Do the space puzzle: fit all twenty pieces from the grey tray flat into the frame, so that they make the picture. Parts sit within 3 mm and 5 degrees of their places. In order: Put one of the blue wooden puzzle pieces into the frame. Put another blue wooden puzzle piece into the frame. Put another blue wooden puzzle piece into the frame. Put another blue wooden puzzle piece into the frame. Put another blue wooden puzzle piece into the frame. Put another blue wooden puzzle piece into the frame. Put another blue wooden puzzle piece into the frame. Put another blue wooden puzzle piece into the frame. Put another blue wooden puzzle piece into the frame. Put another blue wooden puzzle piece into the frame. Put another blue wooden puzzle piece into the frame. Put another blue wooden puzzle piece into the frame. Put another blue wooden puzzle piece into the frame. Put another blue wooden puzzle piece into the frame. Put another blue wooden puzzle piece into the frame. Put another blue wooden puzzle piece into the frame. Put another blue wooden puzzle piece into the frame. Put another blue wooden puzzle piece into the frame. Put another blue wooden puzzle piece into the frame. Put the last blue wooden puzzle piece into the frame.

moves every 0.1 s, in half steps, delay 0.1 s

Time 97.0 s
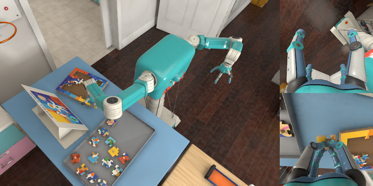C554 R436795437500600500481500598007t500493623i509500623m500513623r489500623e478715380 L660765480500600501436501424126t500573623i573500623m500427623r427500623e690738540

R453500610
R462502594501494502500
R468504579i489501494m499487493r513501493
R477506561500496500500i489501494m499487493r513501493
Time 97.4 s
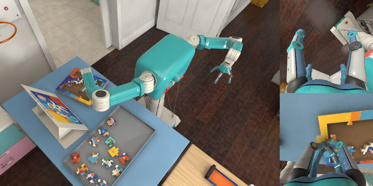C554 R428795460500600501476499597007t500493623i509500623m500513623r489500623e460723395 L660765480500600501436501423126t500573623i573500623m500427623r427500623e690737540

R483508542i489501494m499487493r513501493
R489508525i489501494m499487493r513501493
R495508514501500502500i489501494m498487493r513501493
R496506505i489501494m498487493r513501493
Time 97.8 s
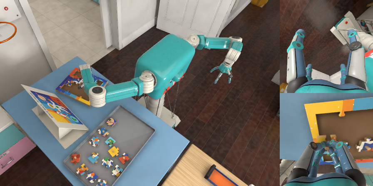C554 R424797468500600500474500597007t500493623i509500623m500513623r489500623e454727404 L660765480500600501436501423126t500573623i573500623m500427623r427500623e690737540

R498508501i490501494m498487493r513501493
R500508500i490501494m498487493r513501493
R500506500i490501494m498487493r513501493
R500504500i490501494m498487493r513501493
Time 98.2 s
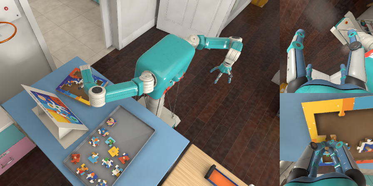C554 R424799468500600501474499597007t500493623i509500623m500513623r489500623e454727404 L660765480500600501436501423126t500573623i573500623m500427623r427500623e690737540

R500502500i490501495m498487493r513501493
Ri490501495m498487493r513501493
Ri490502495m498487493r513501493
Ri490502494m498487493r513502493
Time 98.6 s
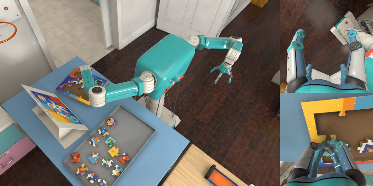C554 R424800468500600501474499597007t500493623i509500623m500513623r489500623e454728404 L660765480500600501436501423126t500573623i573500623m500427623r427500623e690737540

Ri490502494m498487493r513502493
R500500500i490502494m498487493r513502493
R499506498500498500500i490502495m498487493r513502493
R500512497500496500500i490502495m498487493r513502493
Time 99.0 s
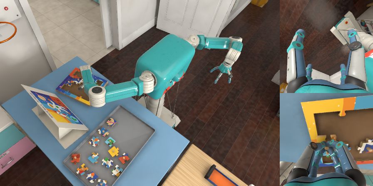C554 R424800468500600501474499597007t500493623i509500623m500513623r489500623e454728404 L660765480500600501436501423126t500573623i573500623m500427623r427500623e690737540

R500514497i490502495m498487493r513502493
R500514500i490502495m498487493r513502493
R498512501i490502495m498487493r513502493
R498512501i490502495m498487493r513502493
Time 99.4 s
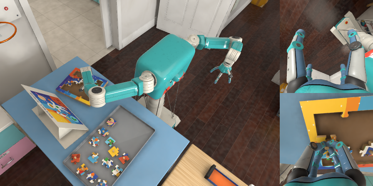C554 R424804468500600501473499596007t500493623i509500623m500513623r489500623e454728404 L660765480500600501436501423126t500573623i573500623m500427623r427500623e690737540

R500512500t499507496i490502495m498487493r513502493
R500512500t499507496i490502495m498487493r513502493
R500512500t499507496i490502495m498487493r513502493
R500512500t499507496i490502494m498487493r513502493
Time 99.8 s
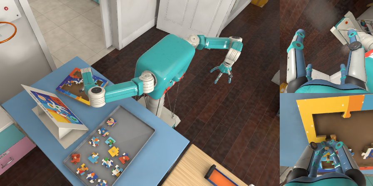C554 R424807468500600501473499596007t500493623i509500623m500513623r489500623e453729405 L660765480500600501436501423126t500573623i573500623m500427623r427500623e690737540

Rt499507496i490502494m498486493r513502493
Rt499507496i490502494m498487493r513502493
Rt499507496i491502495m498487493r513502493
Ri491502495m498487493r513502493
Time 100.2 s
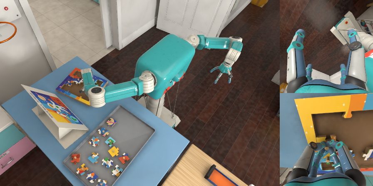C554 R424808468500600501473499596007t500493623i509500623m500513623r489500623e453730405 L660765480500600501436501423126t500573623i573500623m500427623r427500623e690737540

Rt500505497i493501496m498490495r510501495
Rt500502500i497501499m499496499r503501499
R500498500t500499500i501500500m500501500r499500500
Rt500498500i502500500m500502500r498500500
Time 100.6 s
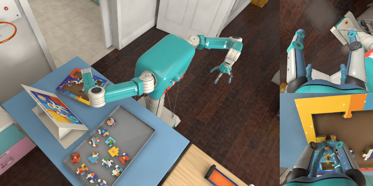C554 R424808468500600501473499596008t500492624i509500623m500513623r489500623e453730405 L660765480500600501436501423126t500573623i573500623m500427623r427500623e690737540

Rt500497499i503500499m500503499r497500499
R498496501t500496500i504500500m500504500r496500500
R498492501t500490500i509500500m500509500r491500500
R500486500t500491500m500507500r494500500
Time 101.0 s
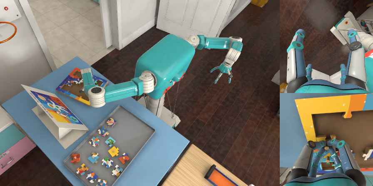C554 R424807468500600501473499596015t500488623i513500623m500517623r485500623e453730405 L660765480500600501436501423126t500573623i573500623m500427623r427500623e690737540

R500480500m500502500
R500472500
R502466499
R508466494
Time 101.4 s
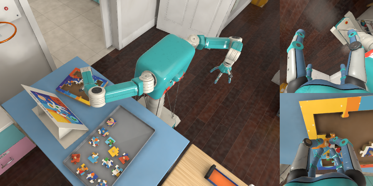C554 R424803468500600501473499596027t500481623i519500623m500521623r480500623e454729404 L660765480500600501436501423126t500573623i573500623m500427623r427500623e690737540

R518472487
R535484470
R552494453
R567500432
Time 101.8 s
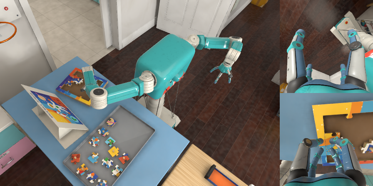C554 R430798463499600501473499596026t500480623i520500623m500520623r480500623e457725400 L660765480500600501436501423126t500573623i573500623m500427623r427500623e690737540

R574500415
R572500401
R565500392
R553498385
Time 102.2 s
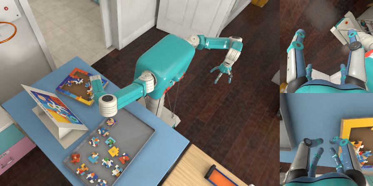C554 R445799443499600501473499596026t500480623i520500623m500520623r480500623e471718384 L660765480500600501436501423126t500573623i573500623m500427623r427500623e690737540

R541498379
R525500374
R513500370499500498500e593478472
R498500371
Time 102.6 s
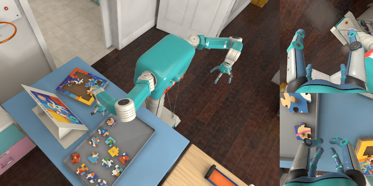C554 R452799417499600501473499596026t500480623i520500623m500520623r480500623e494709373 L660765480500600501436501423126t500573623i573500623m500427623r427500623e690737540

R488500373
R477500376
R470500386
R469502402
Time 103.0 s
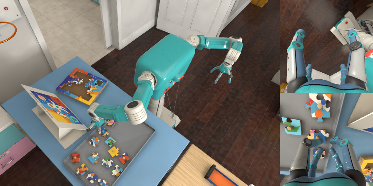C554 R449799390500600501472499596026t500480623i520500623m500520623r480500623e507708370 L660765480500600501436501423126t500573623i573500623m500427623r427500623e690738540

R472504419
R475504442
R481504460
R488506477
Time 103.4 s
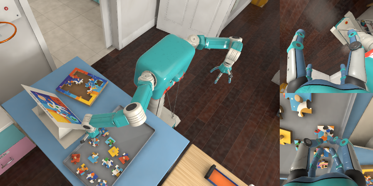C554 R443800374500600501473499596026t500480623i520500623m500520623r480500623e506711368 L660765480500600501436501423126t500573623i573500623m500427623r427500623e690738540

R493504487
R496502495
hold
hold
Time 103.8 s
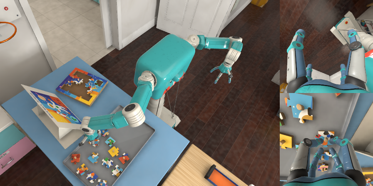C554 R442801371500600501473499596026t500480623i520500623m500520623r480500623e505712368 L660765480500600501436501423126t500573623i573500623m500427623r427500623e690738540

hold
R498510501
R497522500
R497528500
R498528501t500504500i496500500m500496500r504500500
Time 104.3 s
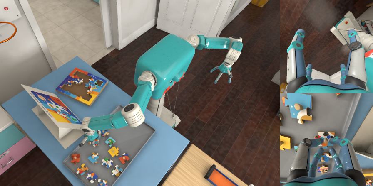C554 R441804371500600501473499596026t500480623i520500623m500520623r480500623e503713368 L660765480500600501436501423126t500573623i573500623m500427623r427500623e690738540

R498522501t500505500i495500500m500495500r505500500
R498514501t500505500m500495500
Rt500505500i495500500m500495500r505500500
Rt500505500i495500500m500495500r505500500
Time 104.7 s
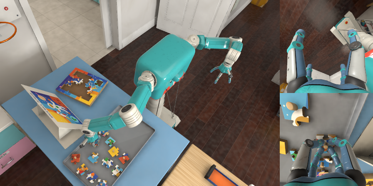C554 R441809371500600501473499596018t500485623i516500623m500516623r484500623e501714368 L660765480500600501436501423126t500573623i573500623m500427623r427500623e690738540

Rt500505500i495500500m500495500r505500500
Rt500505500i495500500m500494500r505500500
Ri494500500m500494500r505500500
Rt500501499i498500499m500498499r502500499
